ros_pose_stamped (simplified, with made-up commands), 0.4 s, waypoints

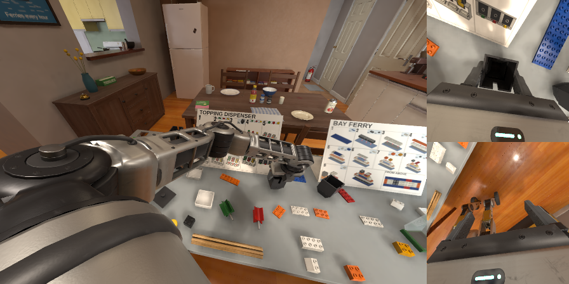R 270 -260 260, 0 0 -100, 0 -100 0, 110. L 588 146 67, 25 23 -94, 68 -73 0, 57. Base. Head 45 38. Camera 101 61 581, 56 56 -61, 71 -71 0
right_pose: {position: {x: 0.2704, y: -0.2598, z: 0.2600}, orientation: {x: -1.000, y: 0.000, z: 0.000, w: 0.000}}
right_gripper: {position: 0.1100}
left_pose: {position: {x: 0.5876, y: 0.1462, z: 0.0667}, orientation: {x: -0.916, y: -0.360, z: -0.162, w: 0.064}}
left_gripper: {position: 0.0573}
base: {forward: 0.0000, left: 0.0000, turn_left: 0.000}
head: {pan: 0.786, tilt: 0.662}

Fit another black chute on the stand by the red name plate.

right_pose: {position: {x: 0.2703, y: -0.2598, z: 0.2600}, orientation: {x: -1.000, y: 0.000, z: 0.000, w: 0.000}}
left_pose: {position: {x: 0.5876, y: 0.1470, z: 0.0765}, orientation: {x: -0.916, y: -0.361, z: -0.163, w: 0.064}}
left_gripper: {position: 0.0474}
